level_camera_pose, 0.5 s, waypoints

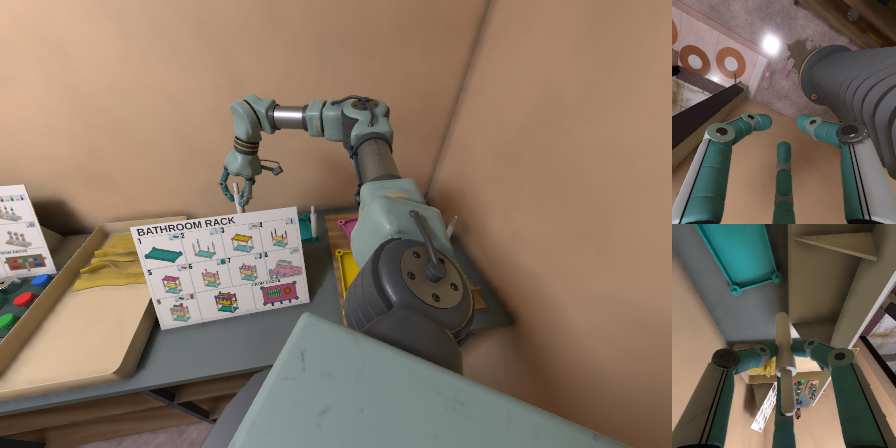R -282 413 557, -34 93 -12, -32 -24 -92, 17, tips 0 -16 146, 16 8 146, -14 8 146. L -380 318 -274, 0 100 0, 39 0 92, 34, tips 0 25 146, 21 -12 147, -21 -12 147. Base. Head -67 43. Camera 679, 0 68 73, 100 0 0
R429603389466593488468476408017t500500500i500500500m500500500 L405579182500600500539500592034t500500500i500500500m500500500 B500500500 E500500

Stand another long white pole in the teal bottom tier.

R430615390474593475509477403002t501508497i489495495m507496497
